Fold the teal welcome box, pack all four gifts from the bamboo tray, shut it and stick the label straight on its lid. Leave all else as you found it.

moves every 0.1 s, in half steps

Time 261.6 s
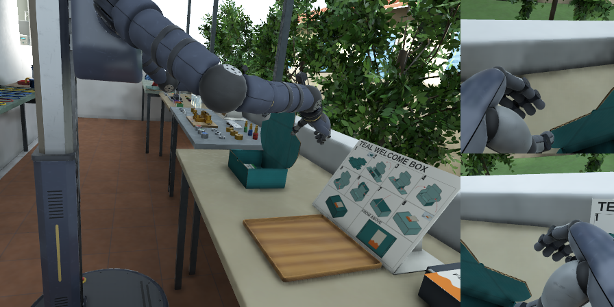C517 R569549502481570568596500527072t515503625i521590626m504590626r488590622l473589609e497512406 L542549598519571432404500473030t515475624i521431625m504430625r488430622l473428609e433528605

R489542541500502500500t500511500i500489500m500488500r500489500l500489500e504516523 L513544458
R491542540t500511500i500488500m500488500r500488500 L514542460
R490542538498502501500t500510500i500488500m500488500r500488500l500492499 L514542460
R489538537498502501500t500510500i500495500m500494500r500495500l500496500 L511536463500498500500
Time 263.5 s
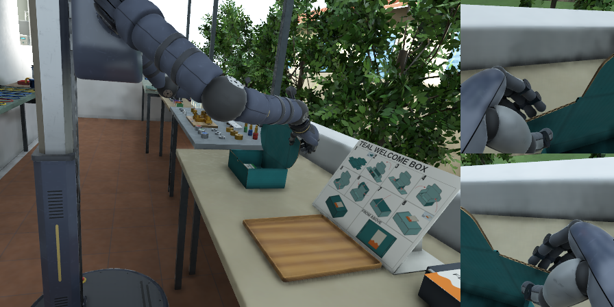C517 R566560513482571568597501525019t515530625i521563626m504565625r488565622l473567609e498518414 L546561586520571432404499471021t515471624i521435625m504435625r488435622l473433609e434533598

Rt500505500i500494500m500495500r500494500l500495500 Lt500496500i500505500m500505500r500505500l500505500
Rt500505500i500494500m500495500r500494499l500495500 Lt500496500i500505500m500505500r500505500l500505500
Rt500505500i500494500m500495500r500494499l500495500 Lt500496500i500505500m500505500r500505500l500505500
Rt500505500i500493500m500495500r500495500l500495500 Lt500496500i500505500m500505500r500505500l500505500
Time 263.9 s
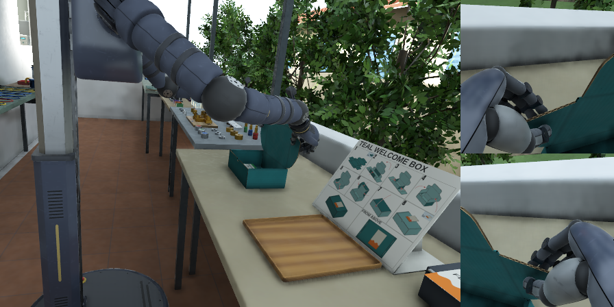C517 R566560513482571568597501525006t515536625i521556626m504558625r488557621l472561609e498518414 L546561586520571432404499471010t515466624i521441625m504442625r488441622l473439609e434533598

Rt500505500m500495500r500496500l500495500 Lt500496500i500505500m500505500r500505500l500505500
Rt500505500i500496499m500495500r500496500l500495500 Lt500496500i500505500m500505500r500505500l500505500
Rt500502499i500495499m500499500r500495500l500494500 Lt500499500i500504500m500503500r500506500l500505500
Rt500508497i500493498m500500499r500494500l500493500 Lt500496499i500502499m500500499l500504500
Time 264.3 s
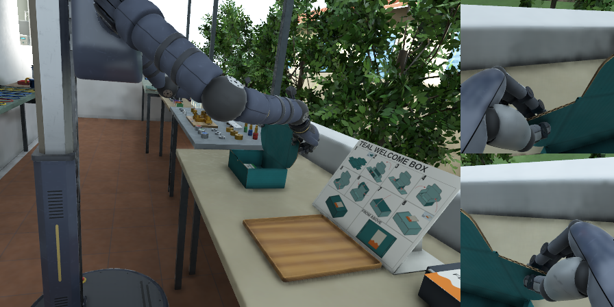C517 R566560513482571568597501525000t515538625i521553626m504553626r487552622l472554609e498518414 L546561586520571432404499471002t515463625i521447626m504447626r487447622l473446609e434533598

Rt501513495i499491497m500499499r500498499 Lt501491497i500503498m500500499
Rt501518493i499491496m500498498r500498499 Lt502485494i499505497m500502498r500502499
R497500499500502500500r501497499 L500500500500498500500t501487495r501503499
R492502498500516500500t501516494i499490496r501498499 L494500497500484500500t501487496i499507498m500503499l500502500
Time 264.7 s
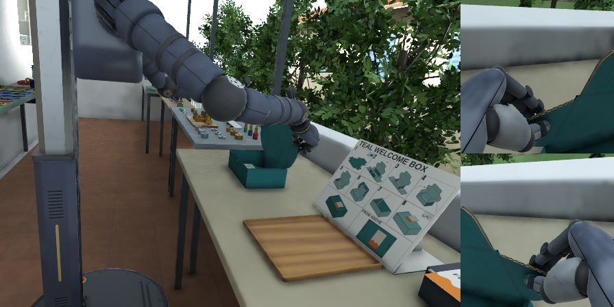C517 R566560513482571568597501525000t515539624i521552626m504553624r487551622l472549609e498518414 L546561586520571432404499471000t515461624i521447625m504447624r487449622l473448609e434533598

R484500500500530500500t501515495r501497499 L484500493500470500500t501488496
R477500500500536500500 L481500490500462500500r500503498
R478500501500538500500 L481500488500462500500r500504498
R480500502500540500500 L484500488499462498500
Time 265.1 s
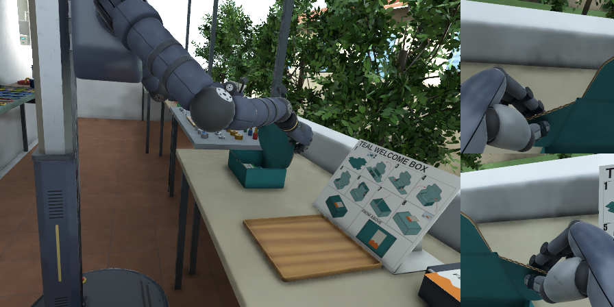C517 R563560512499571570600500501000t515539625i522552626m504553624r488553623l472549609e492526412 L543561585536571440415500448000t515461624i520448625m504447625r487448622l473450609e425539597

R481502504502540499500 L486502487499462498500
R480502505502540499500m500498500r501494497 L486502483500462500500
R479502508500540500500 L486502480500460500500
R479502512501540502500e474542547 L488502479498460501500
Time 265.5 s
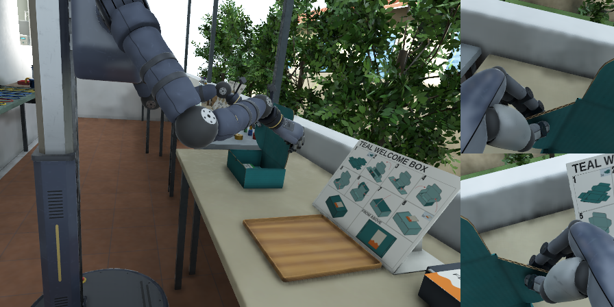C517 R560560513520571567596499472000t515539625i522551626m504553625r488553623l472549609e484537419 L540561583552571453432501426000t514461624i520448625m503447625r487448622l473450609e420547586

R479502515501540502500 L491502477498462501500e498528437
R480502516500540500500 L492502474498462501500e500516456
R479502519500538500500 L491502473498460501500e505510469
R477502525503538501500 L495504468498460501500e513504474
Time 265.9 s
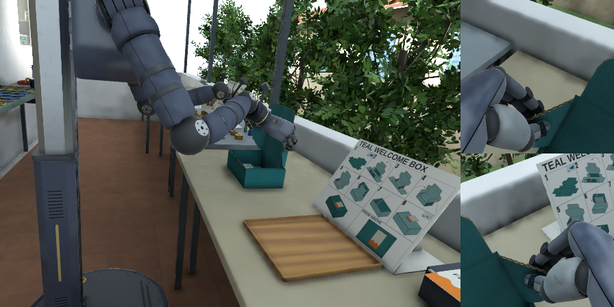C517 R557560514538571559584499446000t515539624i522552626m504553625r488552622l472549609e480544430 L538560580564571469456500410000t515461624i520447626m504448624r487450622l473450609e419551577

R476502530503538501500 L498504464500462500500e521500476
R476504535500538500500t502514495i498488496r500497499 L500504461500462500500e528498477
R475506533501538497500 L498506460499464498500i500509496r500501500e527496479
R466516525502532492500 L485516462500470493500t500489496i500509496e505502485
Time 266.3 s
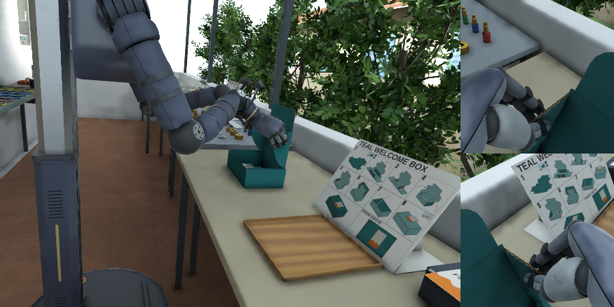C517 R553560519555570547565499424000t516540624i521555627m504553624r488549621l472549609e476548446 L537561574571570489484501401000t516460624i520445626m504448624r488452621l473450609e424551573

R458524515505522488500 L472522468504478486500e484508493
R468520509504512491500 L477518476501488490500e485508497
L493512488
Rt499513495 Lt498490496r500501500
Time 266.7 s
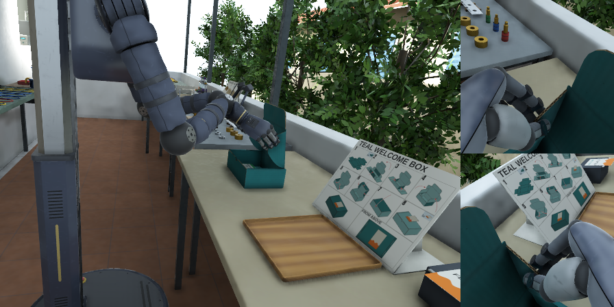C517 R547562519565564541555497417000t517540624i521555627m504552624r488548621l472549609e471551449 L533562571577564498495503400000t517460624i521443626m504448624r487452621l473450609e421552572

hold
R496510509 L500510493501502502500
R481522507502498496500 L485522490501500495500e482502508
R464536502503500489500 L469536486503500489500e460508511
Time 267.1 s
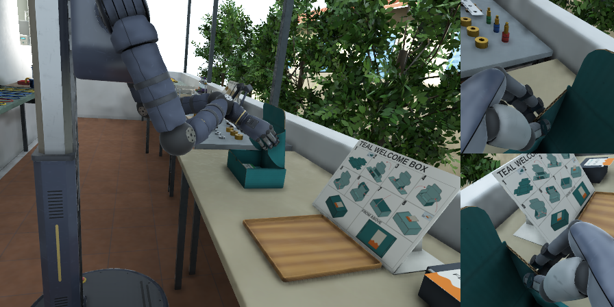C517 R546563519566562541555497417000t517540624i521555627m504552624r488548621l472549609e470551449 L532563571578562499496504400000t517460624i521444626m504448624r487453621l473450609e420553573

R458548499504498484500 L461546485504502484500e447512508
R461552497503494482500 L465552488506504483500t497491497
R469556495503492482500t498512495 L471556489506506483500
R475556496504492484500 L476556491506506483500
